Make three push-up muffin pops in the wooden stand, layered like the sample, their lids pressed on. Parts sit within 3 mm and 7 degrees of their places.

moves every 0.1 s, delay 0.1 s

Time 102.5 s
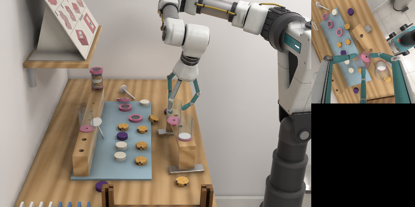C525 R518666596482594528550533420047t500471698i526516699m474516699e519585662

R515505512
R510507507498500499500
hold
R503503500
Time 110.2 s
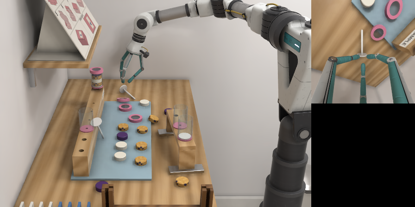C525 R466697729470595500406471483027t500480700i517510700m483510699e574604720

R501513498
R500517498
R500517499
R500513498
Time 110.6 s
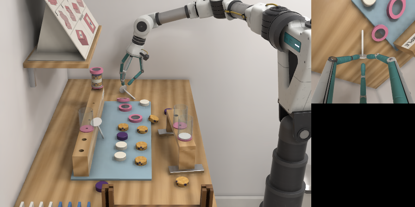C525 R466701729470595500406471483027t500480700i517510700m483510699e573605720

R501507498
hold
hold
Rt500503500i497498500m502499500
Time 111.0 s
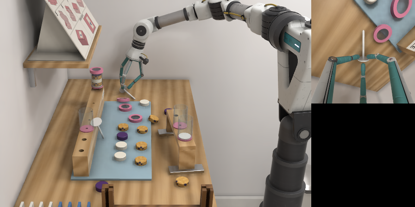C525 R465705729470595500406471483027t500480700i517510700m483510699e572606719

Rt500505500i495497500m504497500
Rt500505500i495497500
Rt500505500i495497500m504497500
Rt500505500i495497500m504498500
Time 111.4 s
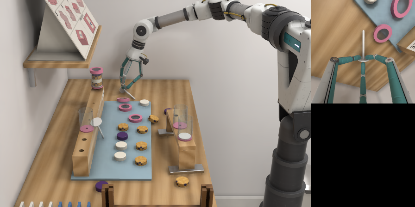C525 R465705729470595500406471483017t500486699i512507700m487507699e572606719

Rt500505500i495497500m504498500
Rt500505500i495497500m504498500
Rt500505500i495497500m504498500
Rt500505500i495497500m504498500
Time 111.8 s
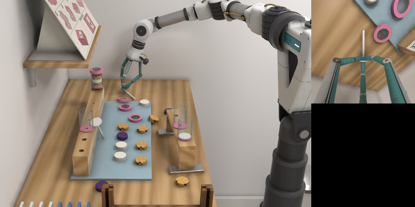C525 R465705729470595500406471483005t500492700i507504700m491505700e572606719

Rt500501500i497499499m502499499
Rt500505497i492496496m508495496
Rt500506497i490495495m510494495
hold
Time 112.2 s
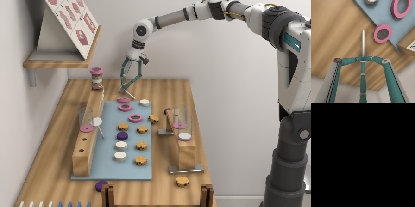C525 R465705729470595500406471483001t500494699i505502700m492505699e572606719

Ri492496496
Rm509495497
hold
hold
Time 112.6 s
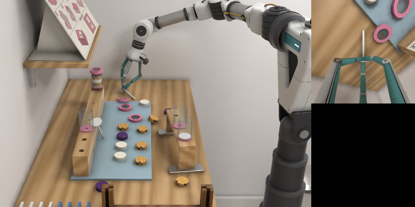C525 R465705729470595500406471483001t500494699i505502699m492504699e572606719

R502492498500499500500
R503484496500497500500t500506498
R507474487498492500500
R512467476497486499500
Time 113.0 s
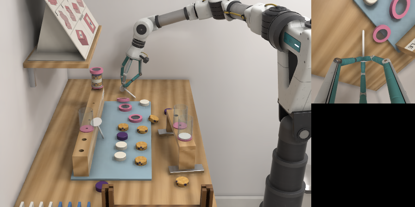C525 R465702729470595499406471481001t500494699i505502699m492505699e573606720

R517464464495478498500
R521462455493472498500
R524463450491468499500i491497497
R525464448490465501500
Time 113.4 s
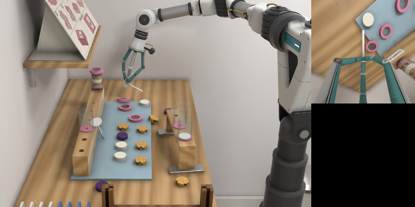C525 R470693719473596489412471464001t500494699i505502699m492505699e578604722

R525466448489463502500
R524468449488463503500
R523471449487463505500
R522473451486463506500
